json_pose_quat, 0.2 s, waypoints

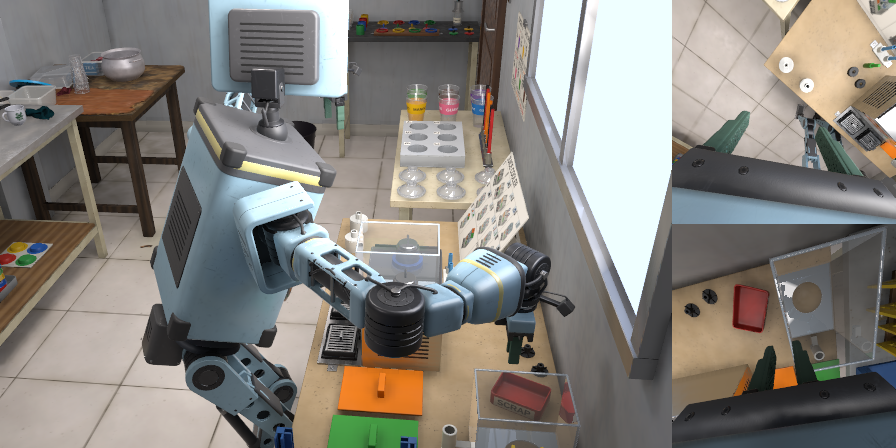R 427 -509 211, -1 0 -100, -47 -88 1, 24. L 387 393 402, 0 0 -100, 0 -100 0, 92. Base. Camera -242 -1356 1109, 29 82 -50, 94 -35 -3
{"right": {"position": [0.427, -0.509, 0.211], "rotation": [0.003, 0.970, -0.243, -0.005], "gripper": 0.024}, "left": {"position": [0.387, 0.393, 0.402], "rotation": [0.002, -1.000, -0.001, 0.000], "gripper": 0.092}, "base": [0.000, 0.000, 0.000]}

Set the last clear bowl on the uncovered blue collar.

{"right": {"position": [0.430, -0.521, 0.199], "rotation": [0.002, 0.970, -0.243, -0.001]}}
